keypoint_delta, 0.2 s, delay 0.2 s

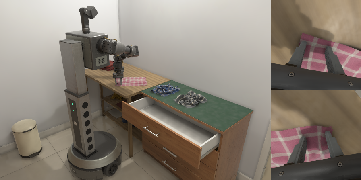R -193 875 2099, 0 100 0, -100 0 -2, 41. L -198 874 2294, 0 100 0, 100 0 3, 42. Base. Camera 1670, -1 41 91, 100 2 0

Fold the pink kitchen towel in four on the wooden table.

R500504500 L500506500500499501500500500
